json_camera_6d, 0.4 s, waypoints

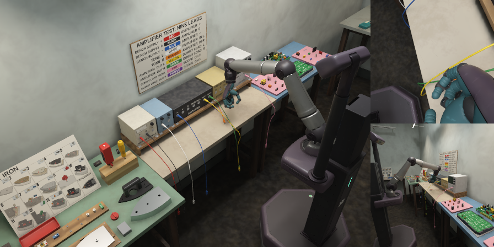R 293 -100 1908, 61 79 5, -77 58 28, 8, tips 17 31 106, 18 63 108, 7 44 74, -9 40 66, -22 39 59. Base. Camera 2113, -6 -76 -65
{"arm": {"position": [0.293, -0.100, 1.908], "rotation": [-0.193, 0.213, -0.958, -0.767, 0.576, 0.282], "gripper": 0.008, "thumb": [0.017, 0.031, 0.106], "index": [0.018, 0.063, 0.108], "middle": [0.007, 0.044, 0.074], "ring": [-0.009, 0.040, 0.066], "little": [-0.022, 0.039, 0.059]}, "base": [0.000, 0.000, 0.000]}

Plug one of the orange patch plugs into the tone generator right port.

{"arm": {"position": [0.292, -0.117, 1.919], "rotation": [0.263, 0.135, -0.955, -0.848, 0.504, -0.162], "gripper": 0.008, "thumb": [0.017, 0.031, 0.106], "index": [0.018, 0.063, 0.108], "middle": [0.007, 0.044, 0.074], "ring": [-0.009, 0.040, 0.065], "little": [-0.022, 0.039, 0.059]}, "base": [0.000, 0.000, 0.000]}
